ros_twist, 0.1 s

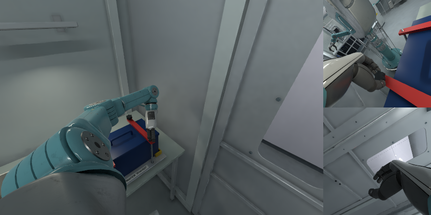R 433 -443 1026, 43 -31 -85, 89 -2 46, 30, tips 15 24 124, 21 69 125, 4 69 125. L 329 540 948, 1 0 -100, 41 91 0, 27, tips 16 -27 124, 21 -69 125, 4 -69 125. Base. Head 57 33. Camera 93 75 1460, 46 70 -54, 84 -54 0

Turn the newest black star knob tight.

right_twist: {linear: {x: 0.000, y: 0.000, z: 0.000}, angular: {x: 0.00, y: 0.00, z: 0.00}}
right_gripper: {position: 0.030}
right_thumb: {thumb_x: 0.000, thumb_y: 0.000, thumb_z: 0.000}
right_index: {index_x: 0.000, index_y: 0.000, index_z: 0.000}
right_middle: {middle_x: 0.000, middle_y: 0.000, middle_z: 0.000}
left_twist: {linear: {x: 0.000, y: 0.000, z: 0.000}, angular: {x: 0.02, y: 0.01, z: -1.32}}
left_gripper: {position: 0.012}
left_thumb: {thumb_x: 0.000, thumb_y: 0.000, thumb_z: 0.000}
left_index: {index_x: 0.000, index_y: 0.000, index_z: 0.000}
left_middle: {middle_x: 0.000, middle_y: 0.000, middle_z: 0.000}
cmd_vel: {linear: {x: 0.000, y: 0.000}, angular: {z: 0.00}}
head: {pan: 0.00, tilt: 0.00}
